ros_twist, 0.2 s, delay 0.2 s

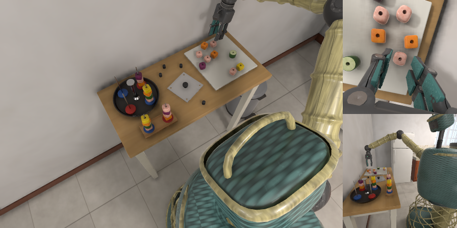R 860 -200 92, -8 21 -98, 95 32 -1, 40. Base. Camera 50 148 905, 44 -3 -90, -19 -98 -6

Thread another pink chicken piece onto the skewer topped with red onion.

twist: {linear: {x: 0.001, y: -0.008, z: -0.019}, angular: {x: 0.01, y: 0.01, z: 0.03}}
gripper: {position: 0.040}
cmd_vel: {linear: {x: 0.000, y: 0.000}, angular: {z: 0.00}}
